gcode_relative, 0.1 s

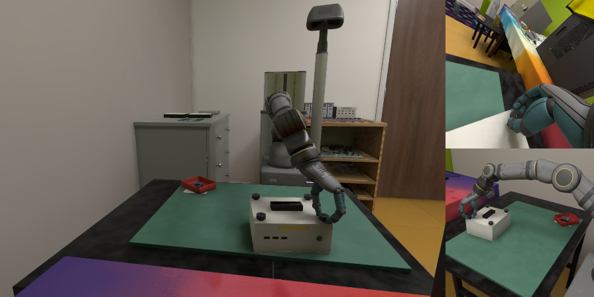R 667 60 758, -1 0 -100, 73 68 -1, 17, tips 14 25 104, 20 54 104, 5 55 104. Base. Camera 1182 -65 1010, -96 -19 -21, -20 98 0

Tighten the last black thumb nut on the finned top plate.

G91 G1 X0.0 Y0.0 Z0.0 A0.1 B0.1 C0.3 S0.0
M100 (thumb) 0.6 3.3 -1.9
M100 (index) -0.3 -1.7 -0.9
M100 (middle) -0.5 -1.9 -0.9
